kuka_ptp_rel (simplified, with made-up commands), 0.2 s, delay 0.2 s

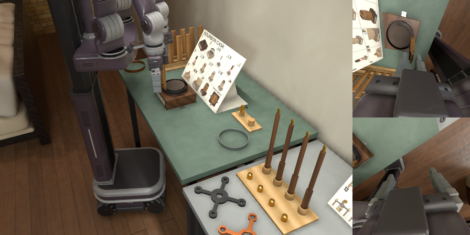R joints 48 4 19 124 0 33 -48, 249 -403 1108, 0 0 -100, 0 -100 0, 94. L joints -48 18 23 118 1 22 -22, 267 -43 1036, -1 0 -100, -93 -36 1, 24. Torso joints 827. Base. Camera 299 -1392 1684, 1 80 -60, 100 -4 -4

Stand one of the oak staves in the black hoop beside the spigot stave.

R: PTP_REL {A1 -0.05, A2 -0.01, A3 0.00, A4 0.01, A5 -0.02, A6 0.00, A7 0.07}
L: PTP_REL {A1 4.03, A2 -3.65, A3 0.84, A4 4.16, A5 0.34, A6 -1.24, A7 3.04}
L: GRIP(24.1)
